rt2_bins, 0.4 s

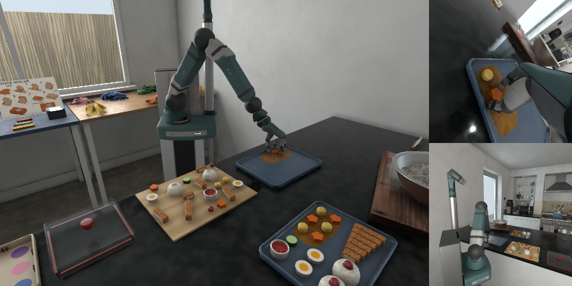R 316 462 23, 7 -3 -100, 41 91 0, 21, tips 14 22 125, 15 72 126, 7 43 68. Base. Camera 1297 139 523, -91 4 -42, 5 100 -1

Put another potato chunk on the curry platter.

0 133 122 152 128 129 123 201 128 129 128 128 128 128 128 128 130 128 128 128
